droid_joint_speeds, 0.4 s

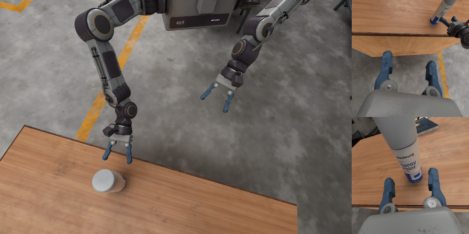R joints 111 44 21 86 -1 43 -39, 572 -420 107, 88 -33 -34, -35 -94 0, 72. L joints 131 7 55 95 25 -2 -35, 478 -60 243, 52 -51 -69, -69 -72 0, 72. Torso joints 411. Base. Camera 709 -291 742, -37 16 -91, 22 97 9

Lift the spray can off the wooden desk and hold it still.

[-0.51, -0.31, 0.18, -0.96, 0.03, -0.47, 0.22, 0.00, 0.00, 0.00, 0.00, 0.01, 0.00, 0.00, 0.00, 0.00, 0.000, 0.000, 0.000, 0.000]
